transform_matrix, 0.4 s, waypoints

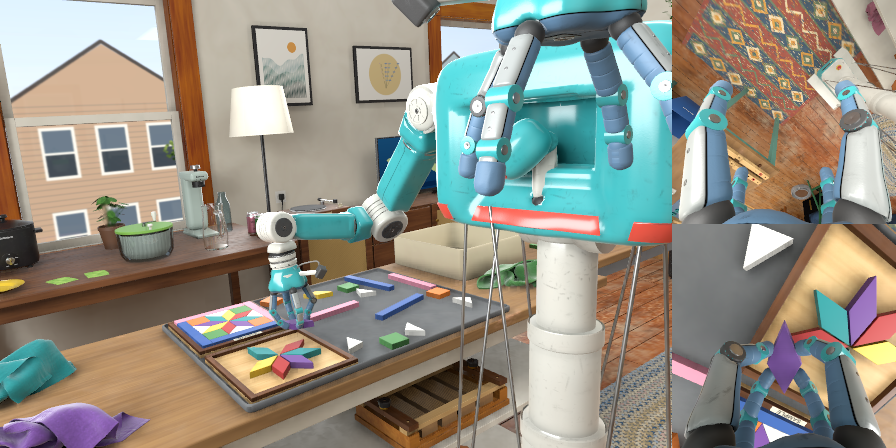R 245 -474 68, -7 11 -99, 96 -26 -10, 32, tips 0 -22 123, 23 0 123, 0 23 123, -22 0 123. L 498 292 448, 1 1 -100, -1 -100 -1, 126, tips 0 73 123, 73 0 123, 0 -73 123, -73 0 123. Base. Camera 804 466 479, -58 -79 -18, -80 60 -7
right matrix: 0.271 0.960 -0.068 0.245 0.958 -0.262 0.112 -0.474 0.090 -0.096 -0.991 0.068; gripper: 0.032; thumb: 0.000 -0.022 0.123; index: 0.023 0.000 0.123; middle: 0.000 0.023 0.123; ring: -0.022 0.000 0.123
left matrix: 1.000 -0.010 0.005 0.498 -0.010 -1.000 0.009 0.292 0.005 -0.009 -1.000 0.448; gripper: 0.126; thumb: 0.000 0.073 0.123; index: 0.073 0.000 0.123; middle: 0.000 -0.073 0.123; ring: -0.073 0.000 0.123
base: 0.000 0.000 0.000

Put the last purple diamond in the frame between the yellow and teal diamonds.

right matrix: -0.194 0.972 -0.133 0.340 0.974 0.207 0.089 -0.456 0.114 -0.113 -0.987 0.063; gripper: 0.017; thumb: 0.000 -0.014 0.120; index: 0.009 0.000 0.117; middle: 0.001 0.010 0.118; ring: -0.010 0.000 0.118
left matrix: 1.000 -0.010 0.005 0.497 -0.010 -1.000 0.009 0.292 0.005 -0.009 -1.000 0.448
